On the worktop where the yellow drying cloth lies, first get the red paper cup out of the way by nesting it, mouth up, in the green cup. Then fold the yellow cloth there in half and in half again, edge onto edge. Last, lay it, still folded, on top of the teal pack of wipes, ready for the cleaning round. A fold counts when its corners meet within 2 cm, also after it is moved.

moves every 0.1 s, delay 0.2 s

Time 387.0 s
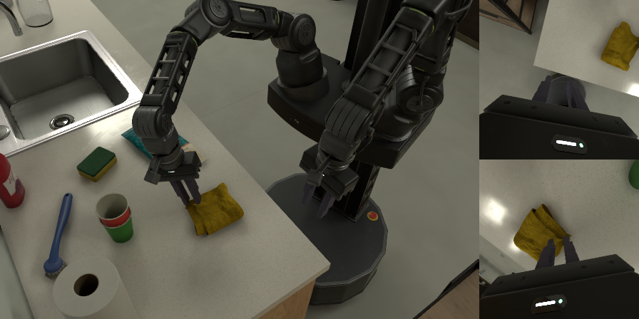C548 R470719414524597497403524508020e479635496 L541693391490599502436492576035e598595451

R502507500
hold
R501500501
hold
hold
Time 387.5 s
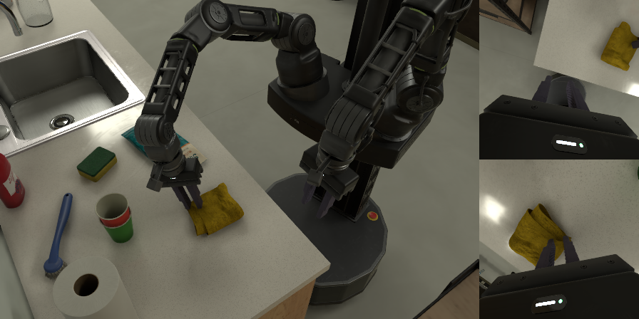C548 R471723414524597498403524508020e479637494 L541693391490599502436492576035e598595451

R500499501500500500493
R499499501500500500490
R498500501500500500490
R498500501500500500491
R498499501500500500495
R498499501
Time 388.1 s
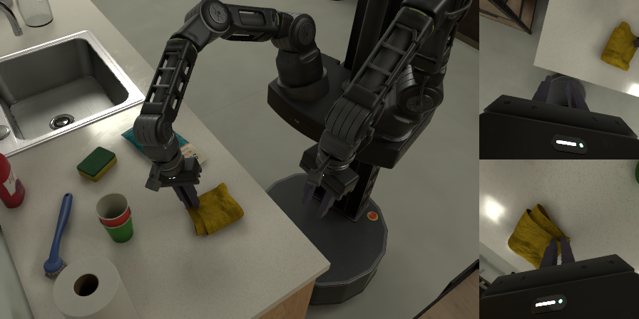C548 R470723414524597498403524508010e479637494 L541693391490599502436492576035e598595451

R498499501
R498499501
hold
hold
hold
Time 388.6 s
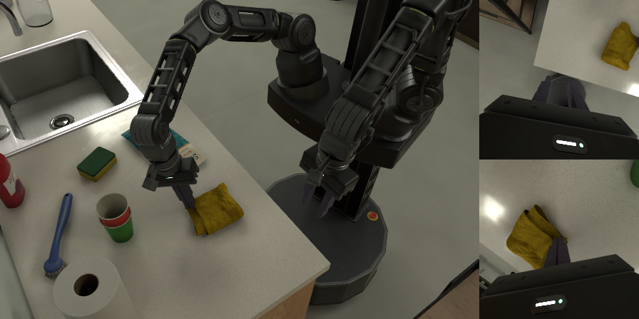C548 R468723414525597498403525508000e479638494 L541693391490599502436492576035e598595451

R501496501500500503500
R502493501500500506521
R504491501500500509500
R505491500501500511500e508485502
R506492500501500511500
R505494501501500509500
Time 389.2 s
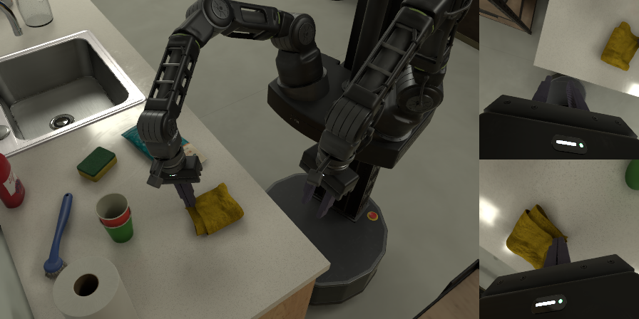C548 R469721414517599498402517508000e481633495 L541693391490599502436492576035e598595451

R503497501501500505500
hold
hold
hold
hold
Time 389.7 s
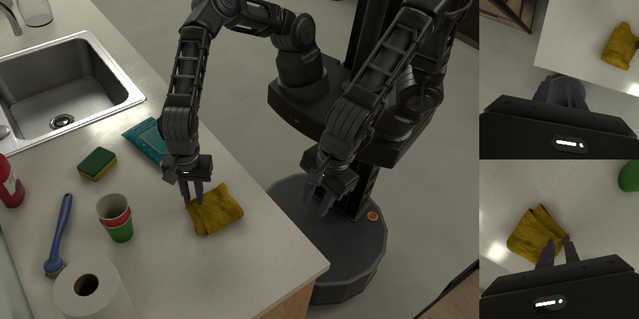C548 R471719414504600500400504508021e484628495 L541693391490599502436492576035e598595451

hold
R500501501
R499504501
R499507501
R500508501
R500508501
R500507500
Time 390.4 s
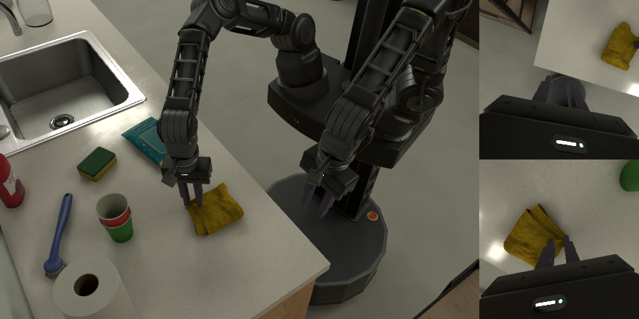C548 R470722414504600500400504508021e484629495 L541693391490599502436492576035e598595451

R501506500
R501505501
hold
hold
R501500501
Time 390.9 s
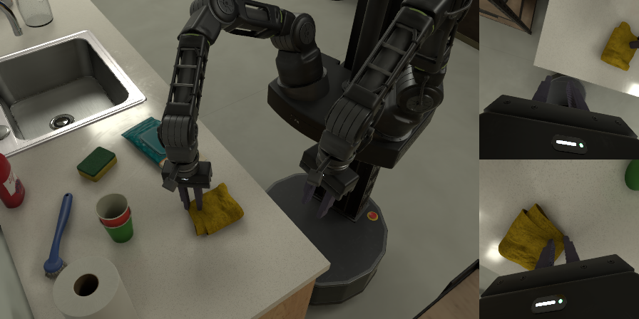C548 R470725414504600500400504508021e483631494 L541693391490599502436492576035e598595451

hold
R501500501500500501492
R501501501
R502501501500500500490
R504501500
R505501500
R504501501500500500493
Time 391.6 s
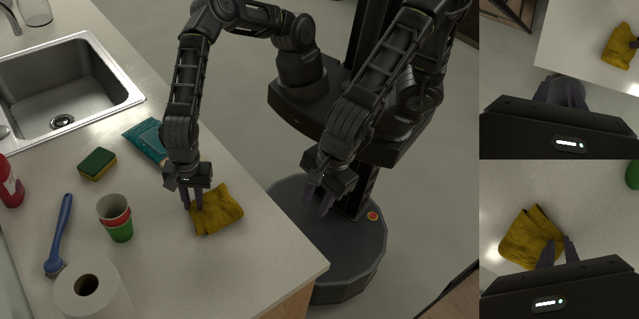C548 R470725414503600500400503509021e483630494 L541693391490599502436492576035e598595451

R504501501500500500494
R503501501
hold
R502500500
hold
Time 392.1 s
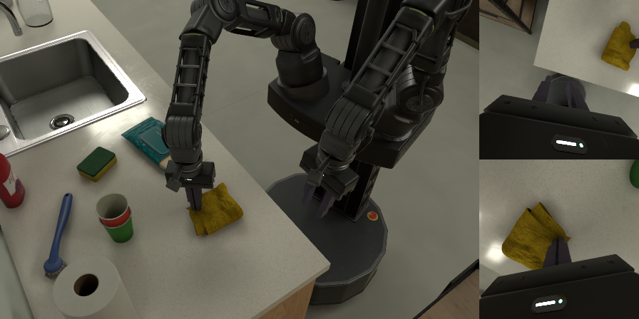C548 R472725414503600499400503509002e484630494 L541693391490599502436492576035e598595451

R502501501
hold
R501500501
R501497501
R500493501
R498490501
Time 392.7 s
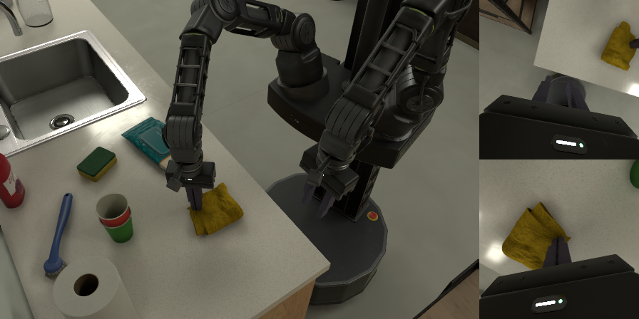C548 R472725414503600500400503509002e484630494 L541693391490599502436492576035e598595451

R496489501
R492492501
R490495502
R491497502
R493498502
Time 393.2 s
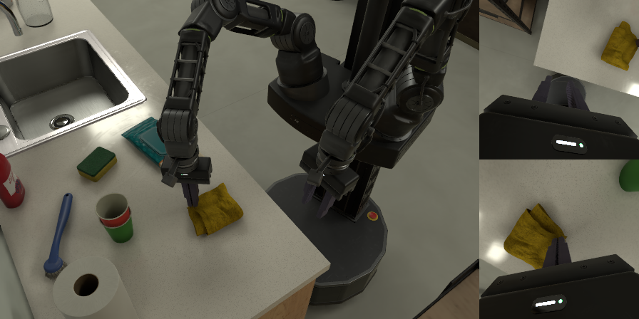C548 R469721414504600500400504509002e484629494 L541693391490599502436492576035e598595451

R496499501
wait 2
R501499501
hold
R500502501
R500505501
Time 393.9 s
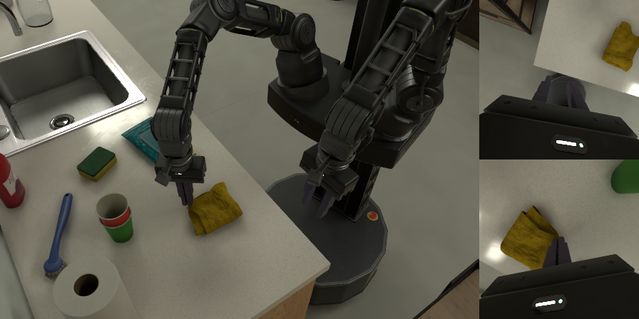C548 R466721414504600500400504509002e483630495 L541693391490599502436492576035e598595451

R500506501
R500506501500500500509
hold
hold
R501499500
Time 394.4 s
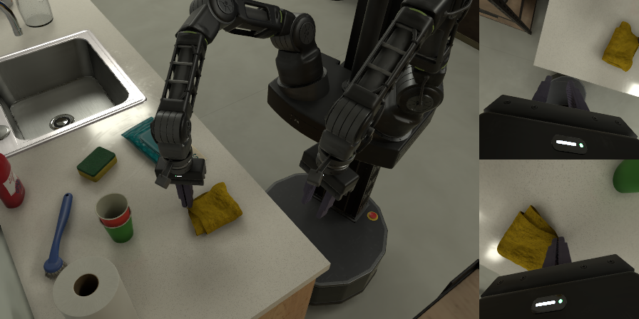C548 R466723414504600500400504509002e483631494 L541693391490599502436492576035e598595451

hold
hold
hold
R497498501
R494495502500502500500
R494490502500506500500
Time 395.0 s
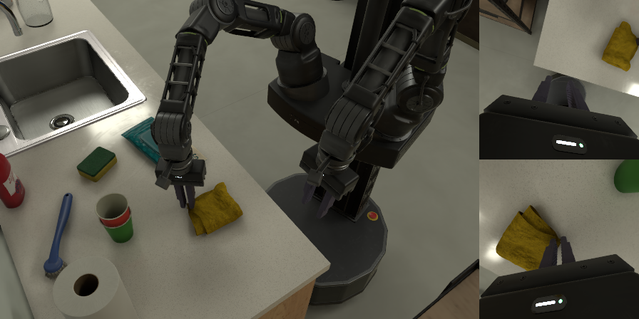C548 R466723414504600500400504508011e483631494 L541693391490599502436492576035e598595451

R496486502500509501540
R501486502500513501540
R506488501500516500540
R509491501500517501540
R511493502500518501538
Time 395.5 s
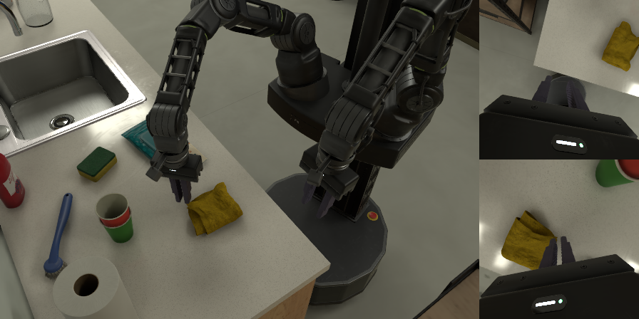C548 R464718415503600499403503525011e484629495 L541693391490599502436492576035e598595451

R511494502500518500500
R511494502500518500500
R511494501500518501500e504494502
R511494501500517501500
R510494502500517500500
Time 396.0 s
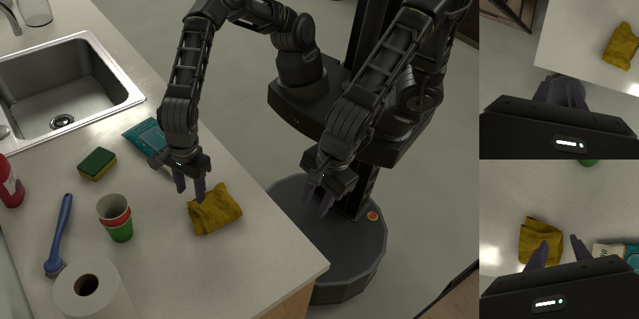C548 R470714415501600498417502556052e487623496 L541693391490599502436492576035e598595451

R510494502500517500500
R510495502500515500500
R508495501500512501500
R504497501
R502499501500502500500
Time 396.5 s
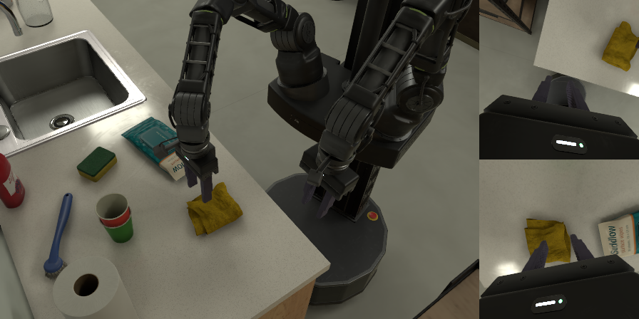C548 R475712416499600498438501579052e490619497 L541693391490599502436492576035e598595451

hold
hold
hold
R506505497
R512511493
R515517492501500499500
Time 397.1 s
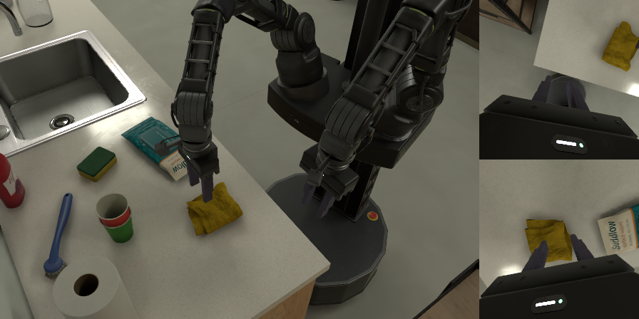C548 R475711416499600499442501581052e491619497 L541693391490599502436492576035e598595451

R513519493
R509520495
R504519499500499500500
R501514501
R500509501500500500500
